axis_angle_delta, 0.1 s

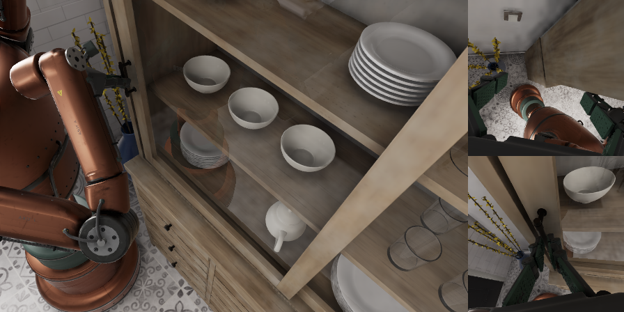R 365 125 434, 37 71 -61, 89 -46 1, 9. L 223 458 644, 43 -15 -89, 35 -88 31, 138. Camera 612 -573 1046, 9 59 -80, 100 -1 10

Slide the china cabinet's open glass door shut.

right position: -2.2 2.3 0.1; rotation: 0.23 0.00 0.97 2.2; gripper: 0.0
left position: -0.1 0.2 0.0; rotation: -0.90 -0.42 -0.14 0.2
